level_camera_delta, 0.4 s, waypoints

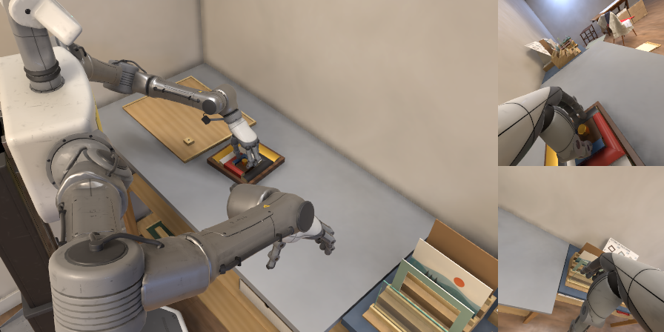R 110 817 596, 0 100 0, 91 0 42, 104, tips 9 -10 133, 25 112 135, 6 113 135, -11 113 131. L 0 1131 1207, 3 100 0, -72 2 69, 42, tips 14 -22 134, 26 -79 135, 7 -80 135, -11 -43 71. Base. Camera 1194, 1 69 72, 100 -1 0

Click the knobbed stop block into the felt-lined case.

Ri500500500m500500500 L500449500t500500500i500500500m500500500r500500500 B500500500
